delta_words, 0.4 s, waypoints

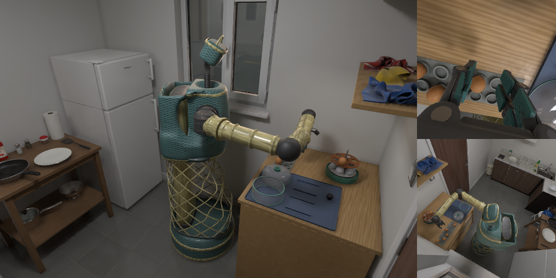R 626 836 1458, -1 100 0, -56 0 -83, 48. Base. Camera 956, 0 47 88, 100 0 0

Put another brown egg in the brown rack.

R left 24 down 17 away 32 ccw 13 tipright 1 B500500500
